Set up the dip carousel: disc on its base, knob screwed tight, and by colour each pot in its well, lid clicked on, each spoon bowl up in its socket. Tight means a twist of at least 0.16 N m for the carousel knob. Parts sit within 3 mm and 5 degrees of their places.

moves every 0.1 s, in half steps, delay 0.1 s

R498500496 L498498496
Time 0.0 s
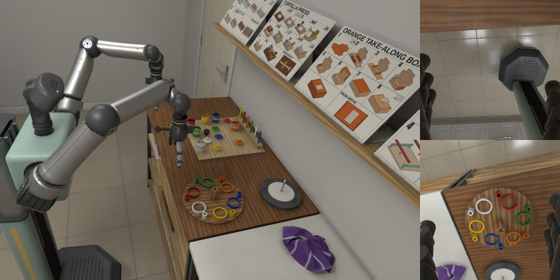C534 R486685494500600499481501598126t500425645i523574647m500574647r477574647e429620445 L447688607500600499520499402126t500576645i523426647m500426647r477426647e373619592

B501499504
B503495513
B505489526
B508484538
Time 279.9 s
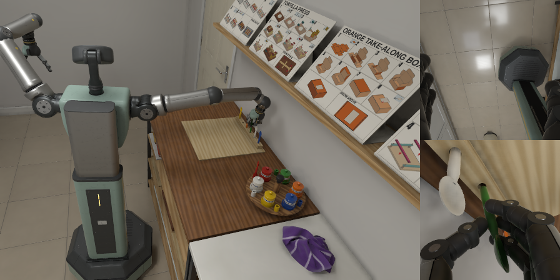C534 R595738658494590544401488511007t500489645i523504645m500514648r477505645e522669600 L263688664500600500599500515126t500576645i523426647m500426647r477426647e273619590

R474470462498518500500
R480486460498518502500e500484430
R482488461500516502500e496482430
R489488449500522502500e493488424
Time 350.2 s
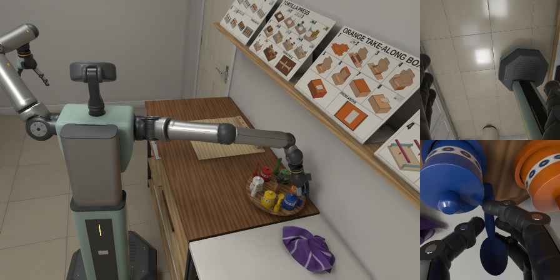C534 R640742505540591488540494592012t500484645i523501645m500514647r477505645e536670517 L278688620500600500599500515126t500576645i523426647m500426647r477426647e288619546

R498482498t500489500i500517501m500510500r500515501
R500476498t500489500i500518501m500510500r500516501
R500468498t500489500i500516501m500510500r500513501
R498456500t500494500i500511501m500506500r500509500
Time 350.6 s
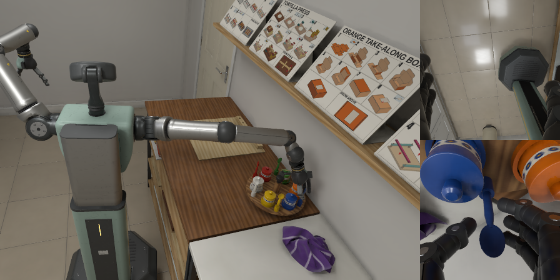C534 R640738505540591488540494592034t500473645i523520646m500525647r477522647e536669517 L278688620500600500599500515126t500576645i523426647m500426647r477426647e288619546

R492436503m500502500
R485424513t500500499i500503500
R469436539
R454458567
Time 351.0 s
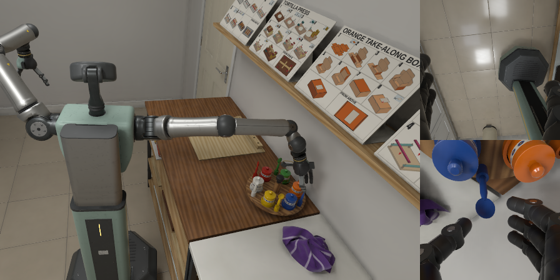C534 R639724508541591488540494592042t500469645i523528647m500529647r477528646e534662519 L278688620500600500599500515126t500576645i523426647m500426647r477426647e288619546

R447472579
R443482584
R444488586
R444492586
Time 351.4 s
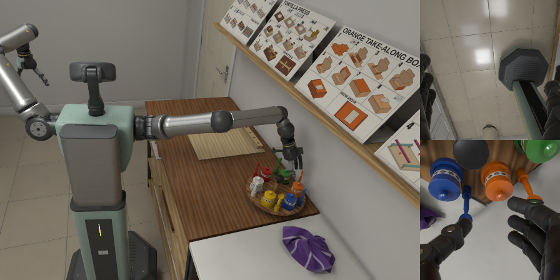C534 R627719526541590488540494592041t500470645i523528647m500529647r477529646e528652512 L278688620500600500599500515126t500576645i523426647m500426647r477426647e288619546

R443492584e486470505
R443492582e485462515
R441490584e490470521
R443490584e488468527
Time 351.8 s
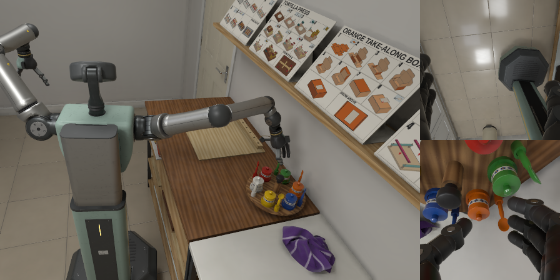C534 R615718545541590488540494592041t500470644i523528647m500529647r477529646e525646512 L278688620500600500599500515126t500576645i523426647m500426647r477426647e288619546

R443494584e493472533
R443494584e493472537
R443494584e492472543
R443492584e494478545
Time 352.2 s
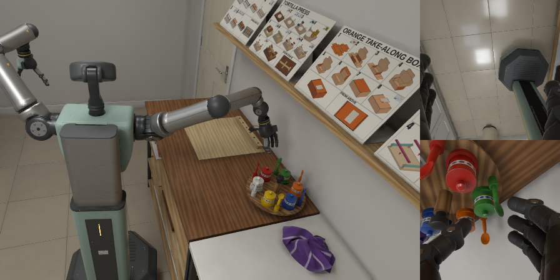C534 R603716564541590488540494592041t500470644i523528647m500529647r477529646e523639519 L278688620500600500599500515126t500576645i523426647m500426647r477426647e288619546

R443490584e492478549
R443492584e489474553
R445492579e493482553
R449492573e491484551
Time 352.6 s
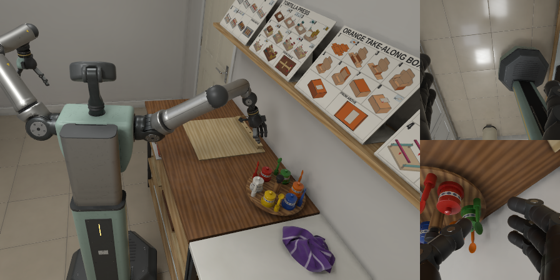C534 R591715583541590488540494592041t500470644i523528647m500529647r477529646e521634530 L278688620500600500599500515126t500576645i523426647m500426647r477426647e288619546

R461494556e484480546
R471496539e487484535
R484496520e496494516
Re498500504
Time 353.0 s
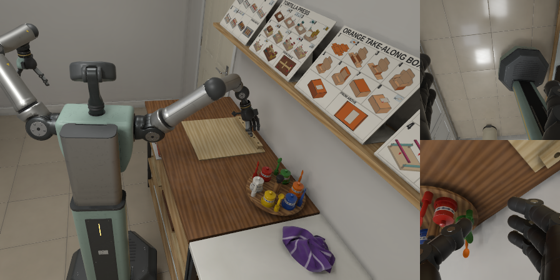C534 R583714594541590488540494591041t500470644i523528647m500529647r477529646e519630540 L278688621500600500599500515126t500576645i523426647m500426647r477426647e288619546

hold
hold
hold
hold
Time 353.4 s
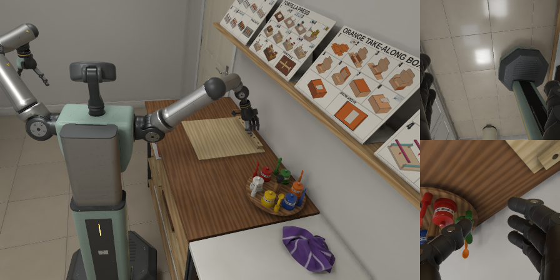C534 R583714594541591488540494591041t500470644i523528647m500529647r477529646e519630541 L278688620500600500599499515126t500576645i523426647m500426647r477426647e288619546

hold
hold
hold
hold
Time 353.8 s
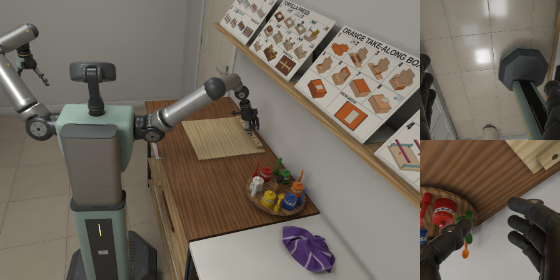C534 R583714595541591488540494591041t500470644i523528647m500529647r477529646e519630541 L278688620501600500599499515126t500576645i523426647m500426647r477426647e288619546

hold
hold
hold
hold
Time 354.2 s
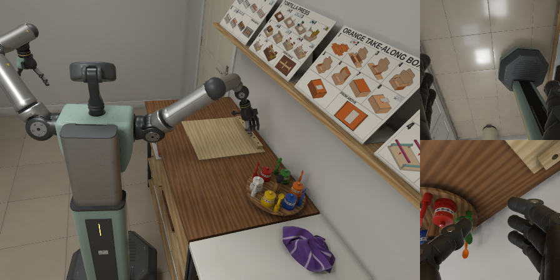C534 R583714595541591488540494591041t500470644i523528647m500529647r477529646e519630541 L278688620501600500599499515126t500576645i523426647m500426647r477426647e288619546

done
